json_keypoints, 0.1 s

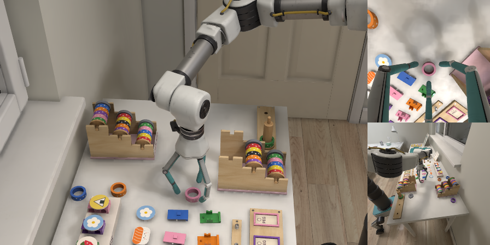R 555 -117 29, 0 0 -100, -100 8 0, 66, tips 0 -39 200, 34 20 199, -34 20 200. Base. Camera 712 891 1115, -10 -76 -64, -99 15 -2
{"arm": {"points": [555.0, -116.0, 149.0, 598.0, -119.8, 29.2, 512.6, -113.2, 28.9], "thumb": [0.0, -39.2, 199.8], "index": [33.7, 19.7, 199.0], "middle": [-34.1, 20.0, 199.7]}, "base": [0.0, 0.0, 0.000]}

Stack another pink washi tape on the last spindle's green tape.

{"arm": {"points": [554.5, -115.9, 145.6, 597.3, -119.7, 25.8, 512.6, -113.0, 25.5], "thumb": [0.0, -37.7, 199.8], "index": [33.8, 19.9, 199.0], "middle": [-32.5, 19.0, 199.8]}, "base": [-0.1, 0.1, 0.000]}
